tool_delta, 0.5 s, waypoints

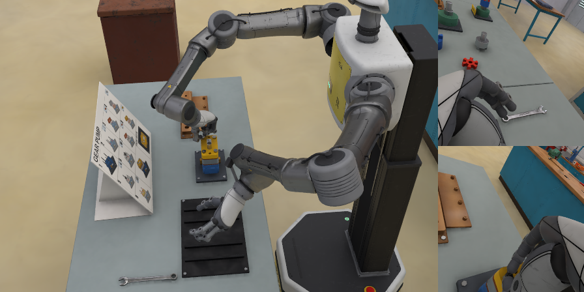R -95 1164 1364, -3 100 5, 68 -2 73, 0, tips 18 39 122, 19 63 124, 7 47 75, -11 44 67. L -98 1122 949, -78 59 23, 13 -21 97, 68, tips 12 -9 134, 26 -93 135, 7 -93 135, -11 -44 71. Base. Camera 1279, -2 66 75, 100 3 0

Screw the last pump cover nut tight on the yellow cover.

R501500502494497629500t501505498i501496498m500500497r500500500 L500501500500500500499t500500500i500500500m500499500r500500499
